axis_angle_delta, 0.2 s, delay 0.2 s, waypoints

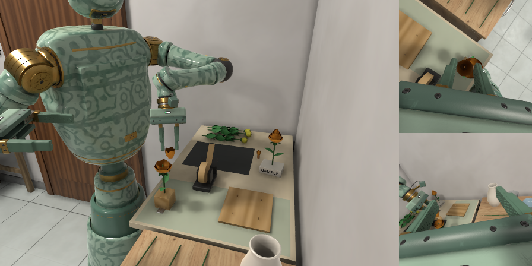R 345 -343 399, 77 64 -7, 64 -77 -5, 110. L 374 -33 233, 28 -33 -90, -76 -65 0, 32. Base. Camera 879 -581 626, -52 74 -42, 82 58 -1

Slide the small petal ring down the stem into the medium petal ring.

right position: 0.0 0.0 0.0
left position: -2.2 -1.5 -1.7; rotation: 0.01 0.01 -1.00 1.5; gripper: 3.0
base: 0.0 0.0 0.0
